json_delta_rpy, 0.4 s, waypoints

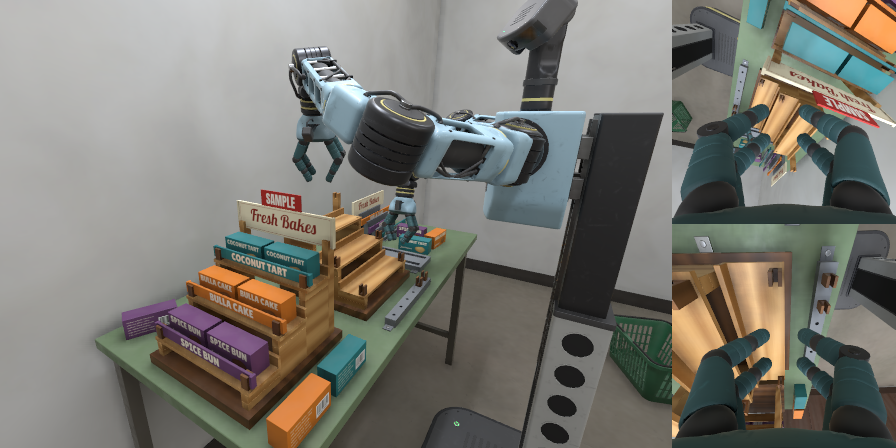R 386 -81 148, -1 23 -97, -100 2 2, 28, tips 18 -22 131, 19 22 131, -19 22 131, -19 -22 131. L 443 282 407, 9 -23 -97, 93 37 -1, 30, tips 19 23 131, 19 -23 131, -19 -23 131, -19 23 131. Base. Camera 6 907 532, 51 -80 -31, -85 -53 0

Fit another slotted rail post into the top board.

{"right": {"position": {"x": -83.0, "y": 27.5, "z": -81.4}, "rotation": {"roll": 0.4, "pitch": -0.9, "yaw": 0.0}, "thumb": {"thumb_x": 0.0, "thumb_y": 0.1, "thumb_z": 0.0}, "index": {"index_x": 0.0, "index_y": -0.3, "index_z": 0.8}, "middle": {"middle_x": 0.0, "middle_y": 0.3, "middle_z": 0.1}, "ring": {"ring_x": 0.0, "ring_y": -0.6, "ring_z": 0.5}}, "left": {"position": {"x": 0.3, "y": 0.2, "z": -0.1}, "thumb": {"thumb_x": 0.0, "thumb_y": -0.5, "thumb_z": 0.5}, "index": {"index_x": 0.0, "index_y": -0.8, "index_z": 0.1}, "middle": {"middle_x": 0.0, "middle_y": -0.1, "middle_z": -0.1}, "ring": {"ring_x": 0.0, "ring_y": -0.2, "ring_z": 0.0}}, "base": {"forward": 0.1, "left": 0.0, "turn_left": 0.0}}
